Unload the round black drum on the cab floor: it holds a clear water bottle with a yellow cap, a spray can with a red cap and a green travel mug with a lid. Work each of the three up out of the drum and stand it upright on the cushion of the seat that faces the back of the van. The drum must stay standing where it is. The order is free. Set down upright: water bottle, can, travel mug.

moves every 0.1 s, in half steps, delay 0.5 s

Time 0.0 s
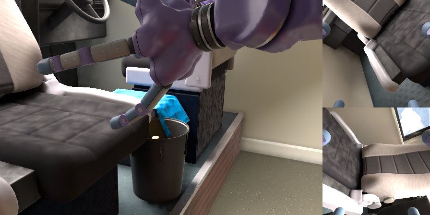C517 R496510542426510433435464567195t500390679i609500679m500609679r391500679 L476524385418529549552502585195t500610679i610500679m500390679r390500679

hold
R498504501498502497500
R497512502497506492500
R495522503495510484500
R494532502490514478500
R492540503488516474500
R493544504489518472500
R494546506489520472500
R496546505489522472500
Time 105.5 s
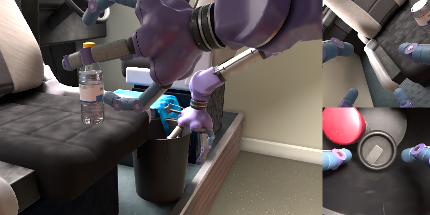C517 R528635532487599504589510545118t500431678i569501679m500569679r432500679 L476524385418529549552502585110t500565679i564500679m500435679r436500679

hold
hold
hold
hold
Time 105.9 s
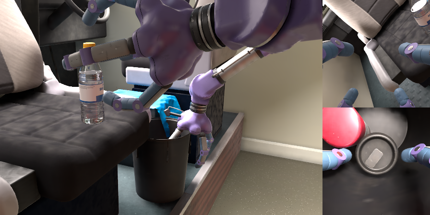C517 R527638533485599505588511547118t500431678i569501679m500569679r432500679 L476524385418529549552502585110t500565679i564500679m500435679r436500679

R501504502501500502500
R501508502
R501508502501500502500
R500508500
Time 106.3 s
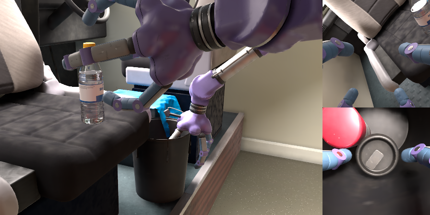C517 R527639533484599504587512547118t500431678i569501679m500569679r432500679 L476524385418529549552502585110t500565679i564500679m500435679r436500679

R502508499499500503500
R500506500
R503504501
hold
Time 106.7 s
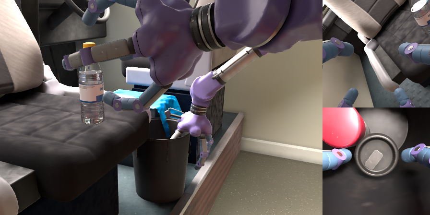C517 R527640533483599505587512547118t500431678i569501679m500569679r432500679 L476524385418529549552502585110t500565679i564500679m500435679r436500679

hold
hold
hold
R500500500501500502500
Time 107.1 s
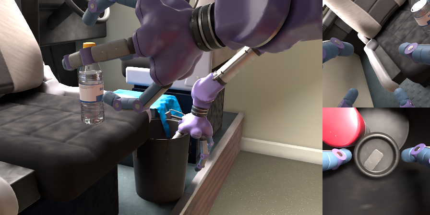C517 R527641533482598505587514547118t500431678i569501679m500569679r432500679 L476524385418529549552502585110t500565679i564500679m500435679r436500679

R500502500
R502506499501500502500
R496504500502500503500
R502504499
R500504500499500503500
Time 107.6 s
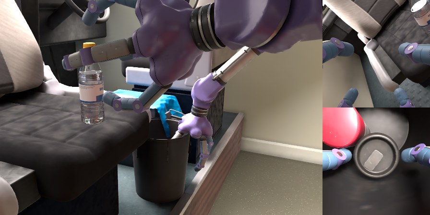C517 R527641533482598505587514547118t500431678i569501679m500569679r432500679 L476524385418529549552502585110t500565679i564500679m500435679r436500679

R500504500500500504500
R500504500
R502500499500500500500
R502500499499500498500t500500501
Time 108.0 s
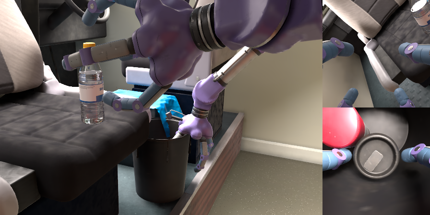C517 R527642533480598506587515547118t500431678i569501679m500569679r432500679 L476524385418529549552502585110t500565679i564500679m500435679r436500679

hold
hold
hold
R503500501
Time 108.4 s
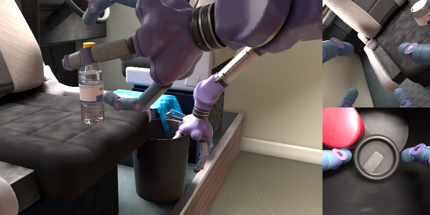C517 R527642533478597506587516547118t500431678i569501679m500569679r432500679 L476524385418529549552502585110t500565679i564500679m500435679r436500679

Rt500505499i495499500m500495500r505500500
hold
Rt500505500i495500500m500495500r505500500
Rt500501500i498500500m500498500r502500500
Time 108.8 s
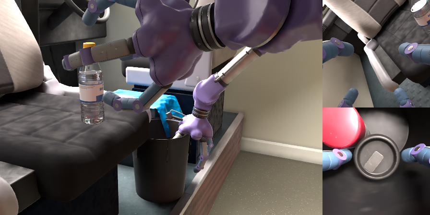C517 R527642533479598506587516547117t500432679i569501679m500569679r432500679 L476524385418529549552502585110t500565679i564500679m500435679r436500679

Rt500504499i493500499m500494499r506500499
Rt500508498i488500498m500489498r511500498
Rt500509499i486500498m500488498r512500498
Rt500510499i486499498m500490499r510500498
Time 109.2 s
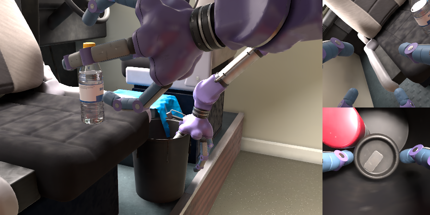C517 R527642533479598506587516547110t500436678i565500679m500565679r435500679 L476524385418529549552502585110t500565679i564500679m500435679r436500679

R503502498t500508500i489497499m500496501r504500500
Rt500505500i493495499m500502501r498500501
Rt500503499i495495499m500505501r495500501
Rt500503500i496495500m500506501r494500501
Rt500503500i496496500m500505501r495500501
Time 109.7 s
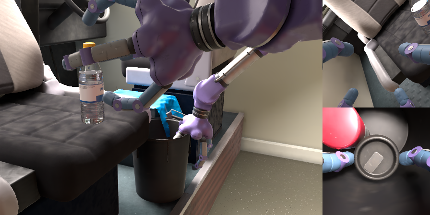C517 R527642533479598506587516547096t500439678i562502678m500555677r446500677 L476524385418529549552502585110t500565679i564500679m500435679r436500679

Rt500504499m500502500r498500500
Rt500507498i490496498m500497499r503500499
Rt500507499
R503502501500500500500r503500500
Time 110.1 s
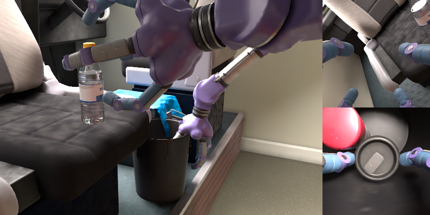C517 R527642533478597506587516547094t500439679i562502679m500553678r447500677 L476524385418529549552502585110t500565679i564500679m500435679r436500679

R502502499i491496499
hold
hold
hold
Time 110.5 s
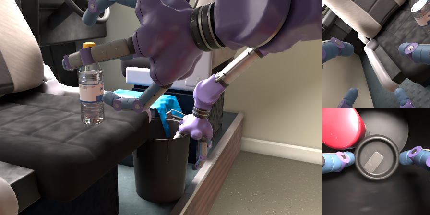C517 R527642533478597506587516547097t500439679i563501679m500556678r444500678 L476524385418529549552502585110t500565679i564500679m500435679r436500679

R503502501
hold
hold
R500500500500500500500
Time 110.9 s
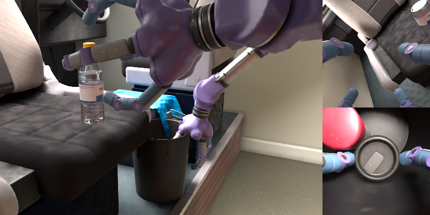C517 R527642533478597506587517547094t500440679i562501679m500554677r447500678 L476524385418529549552502585110t500565679i564500679m500435679r436500679

hold
hold
hold
hold
hold
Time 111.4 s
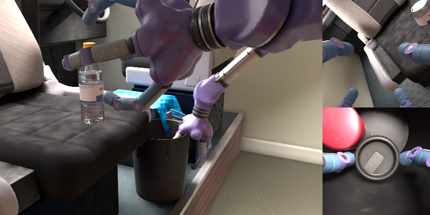C517 R527642533478597506587517547094t500440679i562502679m500554677r447500678 L476524385418529549552502585110t500565679i564500679m500435679r436500679

R500498500
hold
R500496500
R498494501
R498494501
R500494500t500508499i489495499m500497500r503500500
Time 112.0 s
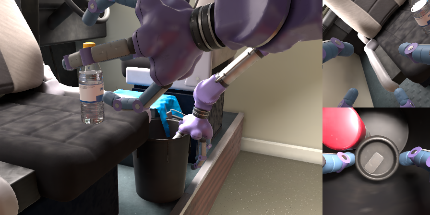C517 R526642533478597506587517547094t500440679i562502679m500554677r447500678 L476524385418529549552502585110t500565679i564500679m500435679r436500679

R500494500
R500494500
R498494501t500507499i490495498m500498500r502500500
Rt500508498i489495497m500497499r503500499
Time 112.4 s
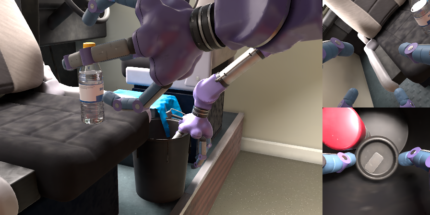C517 R526641533478597506587517547093t500441679i560501679m500554677r447500678 L476524385418529549552502585110t500565679i564500679m500435679r436500679

Rt500508498i488495497m500496499r504500499
hold
hold
R502498499t500507499m500500501r500500501
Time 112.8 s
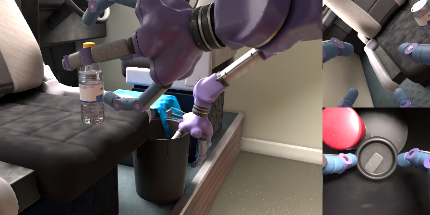C517 R527640533478597506587517547088t500443679i558501679m500551677r450500678 L476524385418529549552502585110t500565679i564500679m500435679r436500679

R502494499t500505499i492497499
R502494499t500501500i498499500m500501500r499500500
R502496499t500496500i504501500
R502496499t500494500i507502500m500503499r497500499
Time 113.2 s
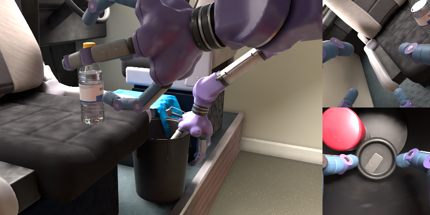C517 R526639534478597506587517547082t500445678i557501679m500547677r453500677 L476524385418529549552502585110t500565679i564500679m500435679r436500679

R502498499t500489500i511501500m500512500r487500500
R503502498t500488500i512500500m500518501r481500501
R502504499t500491501i508499501m500515502r484500502
Ri504499500m500510501r490500501
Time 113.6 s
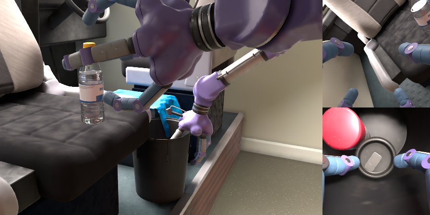C517 R526638533478597506587517547080t500448678i554500679m500548677r453500677 L476524385418529549552502585110t500565679i564500679m500435679r436500679

Rm500504501
Rt500499500
hold
Rm500501500
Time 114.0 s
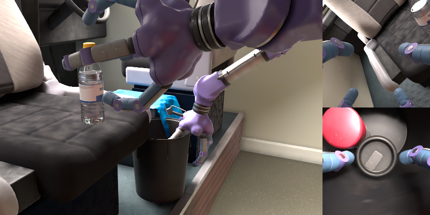C517 R527638533478597506587517547107t500435678i566501679m500561677r439500678 L476524385418529549552502585110t500565679i564500679m500435679r436500679

hold
R500502500502502499500
R502504499501502497500
R501504497
R499504498499502498500
R499504498499504498500
hold
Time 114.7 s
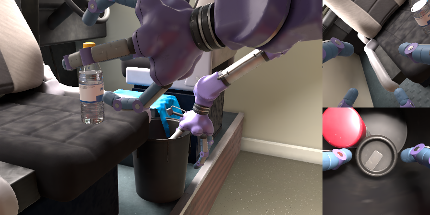C517 R527638533478597506587517547117t500432679i568500679m500568679r432500678 L476524385418529549552502585110t500565679i564500679m500435679r436500679

R502504499500502496500
R499504498500502496500
hold
R502502499499502498500
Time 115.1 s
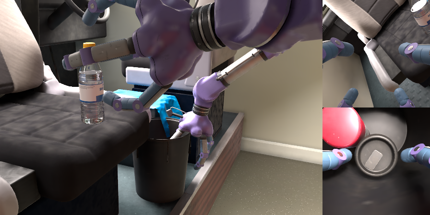C517 R527639533480598506588515545117t500432679i568500679m500568679r432500678 L476524385418529549552502585110t500565679i564500679m500435679r436500679

R502504499
R500504500499502498500
R502504499500502500500
R502504499501500502500
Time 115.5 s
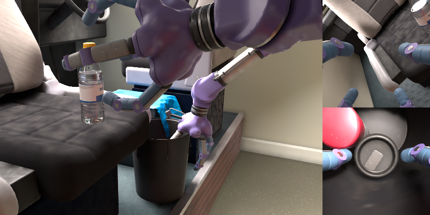C517 R527640533482598506589514544117t500432679i568500679m500568679r432500678 L476525385418529549552502585110t500565679i564500679m500435679r436500679

R502506499502500503500
R497504499502500503500
R500504500500500504500
R500504500500500504500
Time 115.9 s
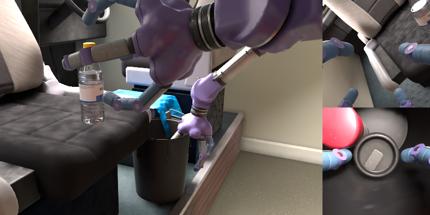C517 R527641532483598506590513543117t500432679i568500679m500568679r432500678 L476524385418529549552502586110t500565679i564500679m500435679r436500679

R503506501
R499504498502500503500
R500500500500500500500
hold
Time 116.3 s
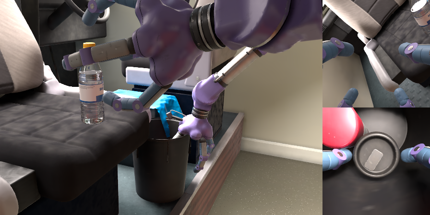C517 R527642532481598507589515543117t500432679i568500679m500568679r432500678 L476525385418529549552502585110t500565679i564500679m500435679r436500679

hold
hold
hold
hold
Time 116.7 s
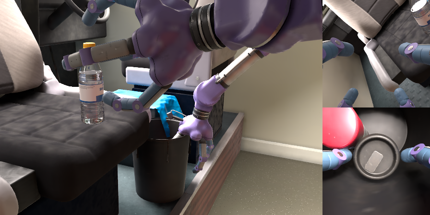C517 R527642532478597508589517543117t500432679i568500679m500568679r432500678 L476524385418529549552502585110t500565679i564500679m500435679r436500679

hold
hold
hold
hold
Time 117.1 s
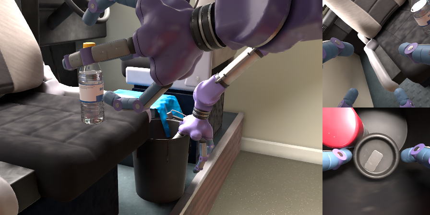C517 R527642532479597507589516543117t500432679i568500679m500568679r432500678 L476524385418529549552502585110t500565679i564500679m500435679r436500679

hold
R502502499501500502500t500511500i489500500m500489500r511500500
Rt500512500i488500500m500488500r512500500
R503502498t500512500i488500500m500488500r512500500
Rt500498499i502499500m500488500r511500500
R506502498m500488500r511500500
Rt500506499i494498499m500497499r503500500
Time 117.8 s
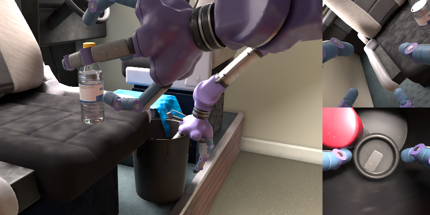C517 R527642532479597507589516543117t500432679i568500679m500568679r432500678 L476524385418529549552502585110t500565679i564500679m500435679r436500679

Rt500517497i480499496m500490496r511500496
Rt500524495i469499492m500480492r520500492
Rt500524493i467497490m500478491r522500491
Rt500522494i469492492m500486495r514500495
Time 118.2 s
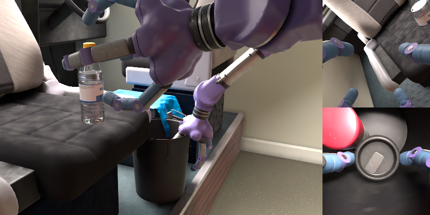C517 R527642532478597508589517543096t500438680i563502679m500554679r446500678 L476524385418529549552502585110t500565679i564500679m500435679r436500679

Rt500515497i478486496m500501502r499500502
Rt500511498i486484498m500511505r489500505
Rt500508498i492484499m500516506r484500506
Rt500509498i493487499m500513504r487500504
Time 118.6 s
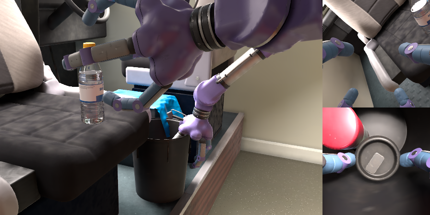C517 R527642533478597508589517543078t500443678i560506678m500540675r460500675 L476524385418529549552502585110t500565679i564500679m500435679r436500679

hold
R506504498
R504504500t500509498i488491498
hold
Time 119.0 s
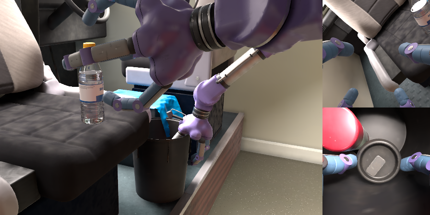C517 R526642533477597508589517543068t500444679i557509678m500532673r468500673 L476524385418529549552502585110t500565679i564500679m500435679r436500679

R504504500
hold
hold
hold
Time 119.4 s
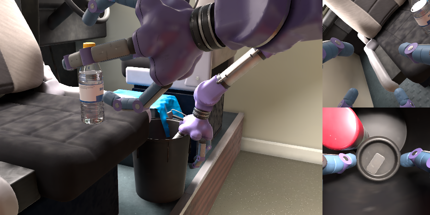C517 R527642533477597508589517543082t500443679i561505679m500545677r456500677 L476524385418529549552502585110t500565679i564500679m500435679r436500679

R506502498
R504500500
R504498500499500498500
R503498501
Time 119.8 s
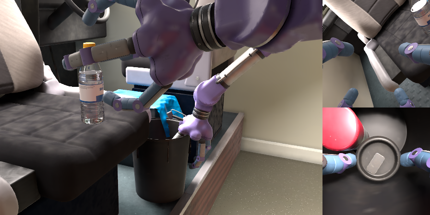C517 R526642533477597508589517543082t500443679i562504679m500545677r455500677 L476524385418529549552502585110t500565679i564500679m500435679r436500679

R502496499
R500496500i487493498
R497494499
hold
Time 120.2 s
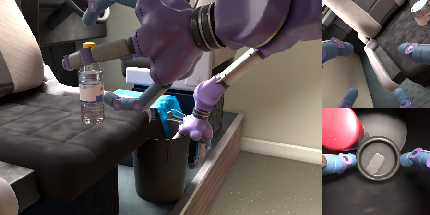C517 R526642533477597508589517543082t500443679i562504679m500545677r455500677 L476524385418529549552502585110t500565679i564500679m500435679r436500679

R497496499
Ri488493498
hold
hold
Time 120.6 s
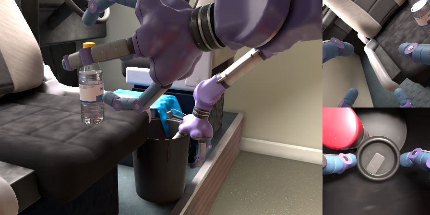C517 R527641532478597508589517543082t500443679i561504679m500545677r455500677 L476524385418529549552502585110t500565679i564500679m500435679r436500679

R500496500
R500490500
R500488500
R500488500t500505499i493496498
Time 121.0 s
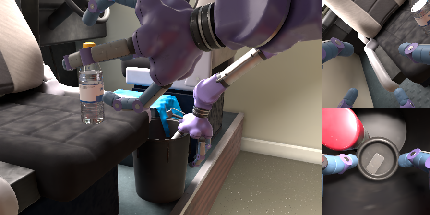C517 R526641533478597508589517543081t500445678i559504679m500545677r455500677 L476524385418529549552502585110t500565679i564500679m500435679r436500679

R502492499t500499500i500501500
Rt500495501i505504501m500501500r499500500
R500498500t500487501i513503501m500514501r486500501
Rt500485501i516500501m500522502r478500502
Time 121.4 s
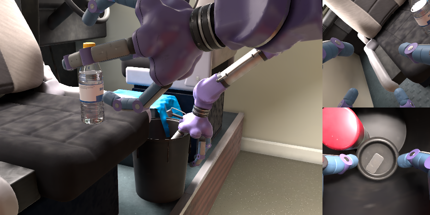C517 R526640533478597508589517543080t500446678i558503679m500545677r455500677 L476524385418529549552502585110t500565679i564500679m500435679r436500679

R503502501i510498500
R504504500i504498500m500511501r489500501
R504504500m500505500r495500500
Ri500499500
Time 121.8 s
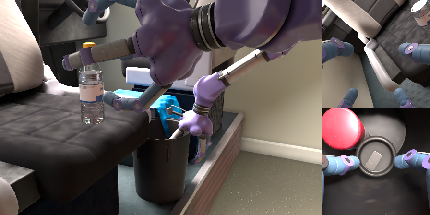C517 R526638532478597508589517543078t500447678i555502678m500545677r455500677 L476524385418529549552502585110t500565679i564500679m500435679r436500679

hold
hold
R500502500499500498500
R499506498500500496500
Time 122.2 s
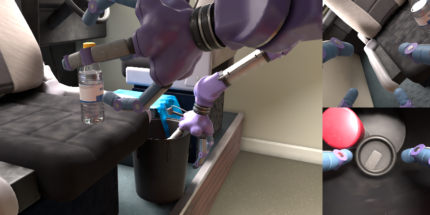C517 R527638532478597508589517543114t500433679i568501679m500566679r434500679 L476524385418529549552502585110t500565679i564500679m500435679r436500679

R497506499500500496500
R499506498500500496500
R500508500500500496500
R501508497498500494500
R499504498498500497500
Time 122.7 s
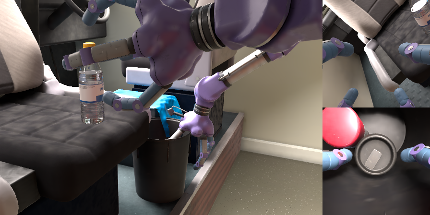C517 R527639532478597507589517543116t500432679i568500679m500568679r432500679 L476524385418529549552502585110t500565679i564500679m500435679r436500679

R502504499
R503504501501500502500
R498502501
hold
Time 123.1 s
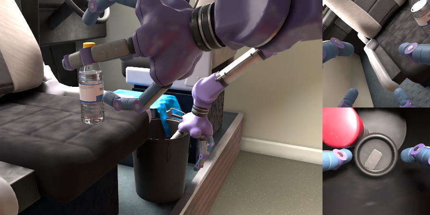C517 R527640532481598507589514543116t500432679i568500679m500568679r432500679 L476524385418529549552502585110t500565679i564500679m500435679r436500679

R498502501499500503500
R500504500
hold
R497500499
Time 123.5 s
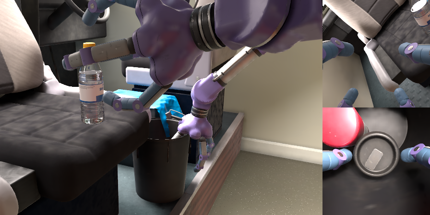C517 R527641532482598507590513543116t500432679i568500679m500568679r432500679 L476525385418529549552502585110t500565679i564500679m500435679r436500679

hold
Rt500512500i488500500m500488500r512500500
hold
Rt500512500i488500500m500488500r512500500
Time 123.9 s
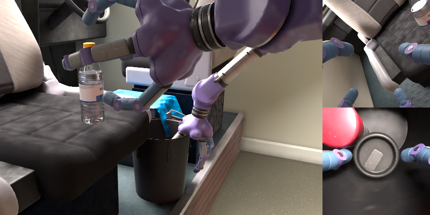C517 R528642532481598507589514543116t500432679i568500679m500568679r432500679 L476524385418529549552502585110t500565679i564500679m500435679r436500679

Rt500498500i501499500m500488500r512500500
Ri502498499m500488500r512500500
Rt500497499m500488500r512500500
Rm500487500r513500500
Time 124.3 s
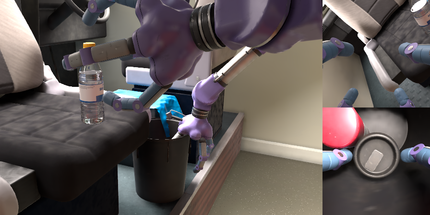C517 R527642532481598507589515543111t500435679i566500679m500566679r434500679 L476524385418529549552502585110t500565679i564500679m500435679r436500679

Rm500487500r513500500
Rm500487500r513500500
R500500500t500508499i489499499m500492496r508500496
Rt500516497i477499496m500485491r515500491
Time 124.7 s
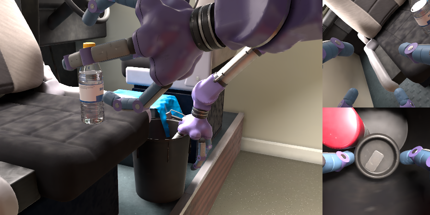C517 R527642532481598507589515543093t500437680i565501680m500550679r450500679 L476524385418529549552502585110t500565679i564500679m500435679r436500679

Rt500522495i468499492m500480487r520500487
Rm500484491r515500491
R505502497500500500500t500522494i469491491m500488495r512500495
Rt500520495i473486493m500496500r504500500
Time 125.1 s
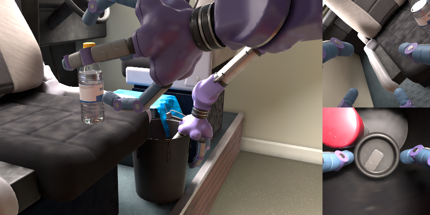C517 R527642532481598507589515543079t500436679i566501679m500535679r466500679 L476524385418529549552502585110t500565679i564500679m500435679r436500679

R507504496i475484493
Ri475483493m501496499
hold
Rt500521494i474482492r502500499
